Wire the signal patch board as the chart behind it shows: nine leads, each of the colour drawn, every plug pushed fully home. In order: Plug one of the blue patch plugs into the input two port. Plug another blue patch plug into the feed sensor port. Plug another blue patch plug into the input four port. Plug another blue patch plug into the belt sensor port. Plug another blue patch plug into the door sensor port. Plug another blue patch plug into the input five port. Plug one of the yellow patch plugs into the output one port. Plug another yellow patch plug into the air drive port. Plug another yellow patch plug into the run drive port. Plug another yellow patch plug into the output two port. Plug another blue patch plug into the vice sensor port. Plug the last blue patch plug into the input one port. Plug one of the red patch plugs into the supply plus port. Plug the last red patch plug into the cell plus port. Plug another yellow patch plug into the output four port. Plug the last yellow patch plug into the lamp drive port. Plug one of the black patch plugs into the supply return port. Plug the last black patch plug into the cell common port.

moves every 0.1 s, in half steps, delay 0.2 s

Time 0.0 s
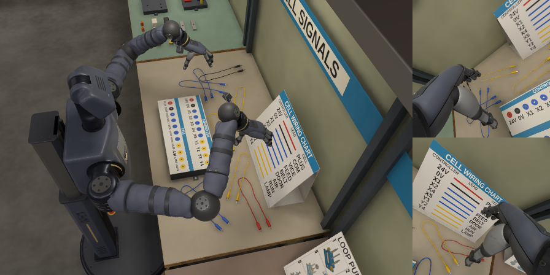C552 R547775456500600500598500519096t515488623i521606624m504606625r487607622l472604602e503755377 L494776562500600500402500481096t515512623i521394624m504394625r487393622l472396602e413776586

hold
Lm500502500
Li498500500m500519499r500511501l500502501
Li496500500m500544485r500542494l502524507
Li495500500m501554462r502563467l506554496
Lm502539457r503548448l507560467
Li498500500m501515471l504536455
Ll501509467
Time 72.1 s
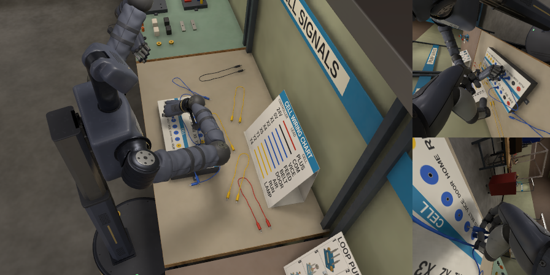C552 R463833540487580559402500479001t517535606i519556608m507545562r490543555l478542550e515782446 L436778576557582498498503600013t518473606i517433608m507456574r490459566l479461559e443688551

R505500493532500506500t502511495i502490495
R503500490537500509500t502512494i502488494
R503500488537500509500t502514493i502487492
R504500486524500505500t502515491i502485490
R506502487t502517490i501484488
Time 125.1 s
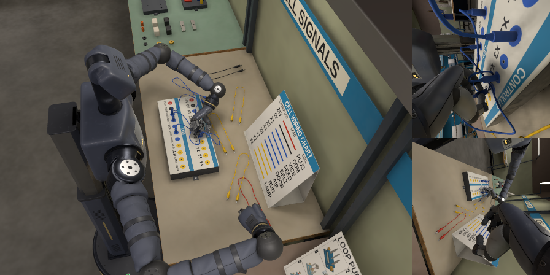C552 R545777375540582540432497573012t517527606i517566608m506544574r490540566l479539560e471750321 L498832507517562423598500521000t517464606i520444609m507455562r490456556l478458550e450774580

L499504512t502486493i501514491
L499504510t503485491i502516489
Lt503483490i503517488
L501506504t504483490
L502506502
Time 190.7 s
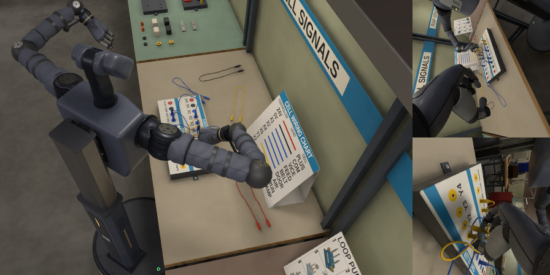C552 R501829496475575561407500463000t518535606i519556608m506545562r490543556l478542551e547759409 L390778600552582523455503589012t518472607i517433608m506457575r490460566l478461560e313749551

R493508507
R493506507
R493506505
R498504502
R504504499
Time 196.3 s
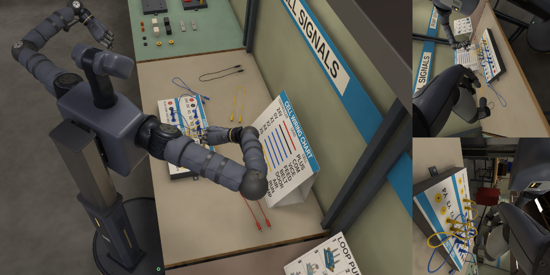C552 R512805489474565571405495470012t517527606i517567607m506543572r490541562l478539556e539749391 L390778600552582523455503589012t518472607i517433608m506457575r490460566l478461560e313749551

R600418508468538500500r500500502l501500502
R607430513464542500500
R609442515464544500500r500500501l500500502
R605452517464544500500r500499501
R591460517464542500500l500500501
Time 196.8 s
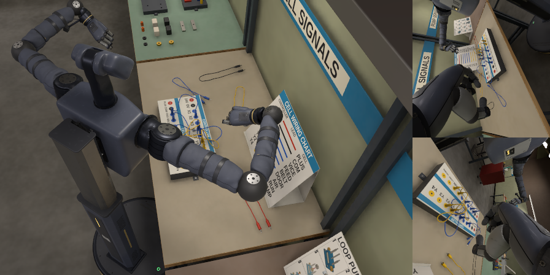C552 R540785490496585553401491507013t517527606i517567607m506543574r490541565l479539559e540748392 L390778600552582523455503589012t518472607i517433608m506457575r490460566l478461560e313749550

R575468515468538498500
R551478512474532497500e516496536 Le500502500
R527488507480524498500
R512494503488512499500
hold
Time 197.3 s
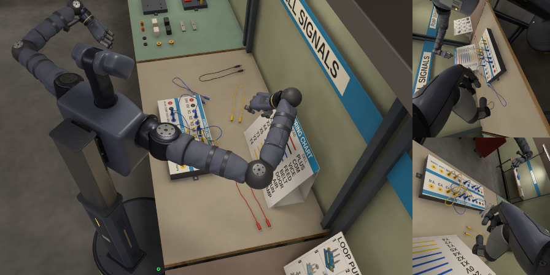C552 R558777492510596527408498540013t517527606i517567607m506543574r490540566l478539560e545749403 L390778600552583523455503589012t518472607i517433608m506457575r490460566l478461560e313749551

hold
hold
B502500496
B506500486
B513500470
R504502500 L506502503 B519499455
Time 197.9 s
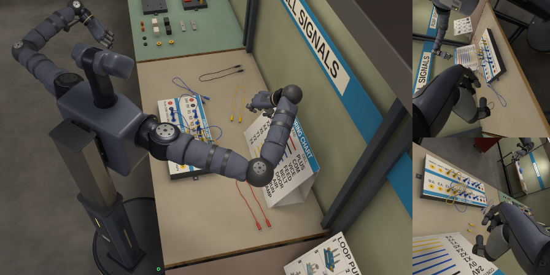C552 R558777491511596525409499542013t517527606i517567607m506543574r490540566l478539560e546749403 L391778601552582523456503590012t518472607i517433608m506457575r490460566l478461560e315749553

R508504501500502500500 L510502503 B524499443
R506504499 B528498435
B530498431
B530498431
B528498436
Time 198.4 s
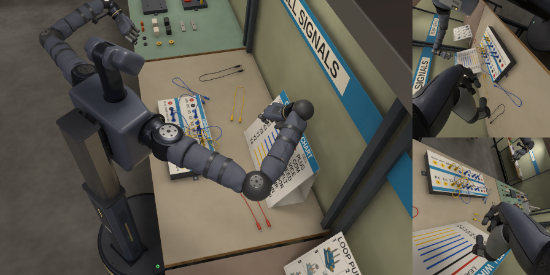C552 R572777470516596522420499560013t517527606i517567607m506543574r490540566l478539560e540749385 L430778612555582512475503597012t518472607i517433608m506457575r490460566l478461560e349749582

B525499443
B521499454
B515499466
B508500481
R496498501 L494498499
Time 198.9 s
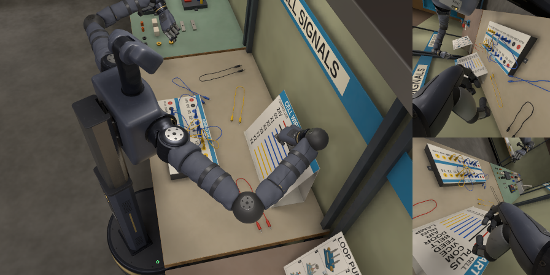C552 R581778446520596519435499576013t517527606i517567607m506543574r490540566l478539560e533749370 L473778615556583499496503600012t518472607i517433608m506457575r490460566l478461560e384749602

L490498501
hold
L500500500
hold
R502500500
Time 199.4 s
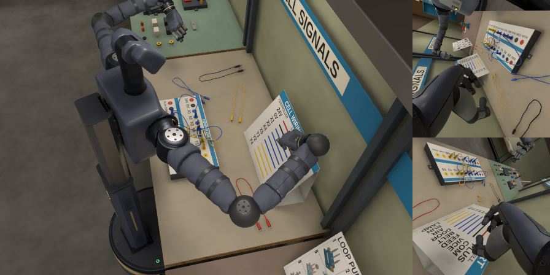C552 R581777444521596518436499577013t517527606i517567607m506543574r490540566l478539560e533749370 L476778614557582498498503600012t518472607i517433608m506457575r490460566l478461560e385749602

hold
hold
hold
hold
L505504495495492507500
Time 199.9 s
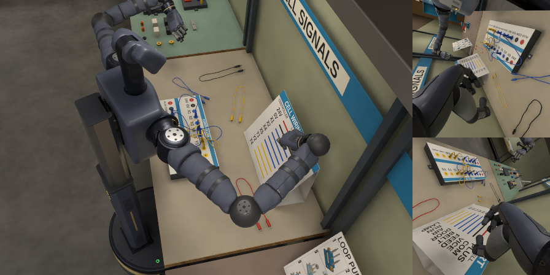C552 R581777444521596518436499577013t517527606i517567607m506543574r490540566l478539560e533749370 L476778614557582498498503600012t518472607i517433608m506457575r490460566l478461560e385749602

L511508489492482515500
L518516482489474521500
L527524473485468526500
L536534466482464530500
L541540461484462530500
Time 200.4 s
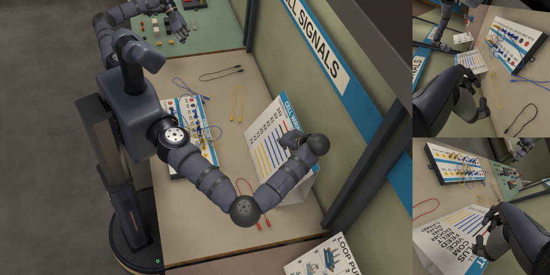C552 R581777444521596518436499577013t517527606i517567607m506543574r490540566l478539560e533749370 L479781612546589500482509598012t518472607i517433608m506457575r490460566l478461560e387750603

L544544457484462530500
L544548457482462530500
L544556457482460532500
L546562457482460532500
L546574457482462530500
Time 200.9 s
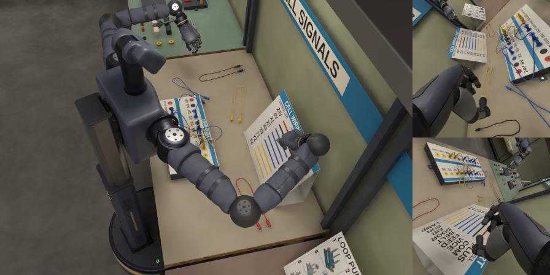C552 R582777444521596518436499577013t517527606i517567607m506543574r490540566l478539560e533749370 L489793600518598496446513583012t518472607i517433608m506457575r490460566l478461560e396753606

L543586459482462530500
L537598464484464528500
L530606471487470523500
L521606480490478517500e536530498
L512598487495486511500e531526498
